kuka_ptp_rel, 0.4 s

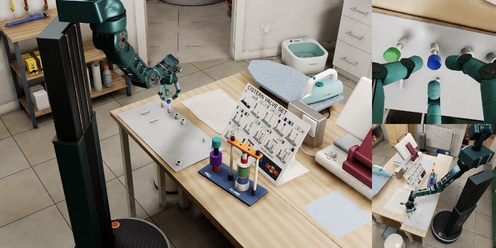R joints -74 31 54 30 -57 129, 180 509 108, 0 0 -100, 41 -91 0, 35, tips 0 -26 152, 22 13 153, -23 13 153. Torso joints 836. Base. Camera 620 -1556 1431, -14 80 -58, 99 16 -1

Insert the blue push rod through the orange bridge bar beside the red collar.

PTP_REL {A1 -0.06, A2 1.42, A3 -7.12, A4 2.13, A5 4.90, A6 -3.62}
GRIP(22.8)
SET_thumb({thumb_x 0.0, thumb_y 5.8, thumb_z -0.5})
SET_index({index_x -4.9, index_y -2.7, index_z 0.1})
SET_middle({middle_x 4.2, middle_y -2.7, middle_z -0.3})
